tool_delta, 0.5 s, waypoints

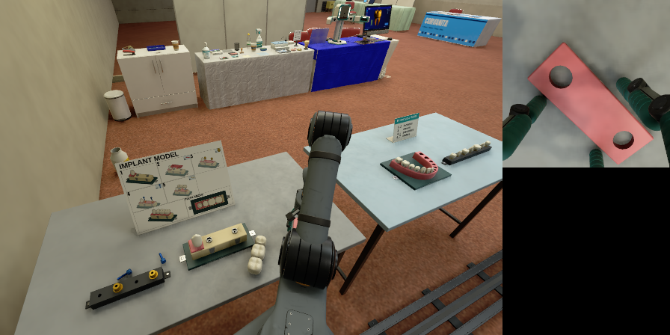R 208 801 552, 0 100 -1, -97 0 23, 90. Base. Camera 814, 0 64 77, 100 0 0

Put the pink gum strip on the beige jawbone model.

R500500500500500500480 B500500500
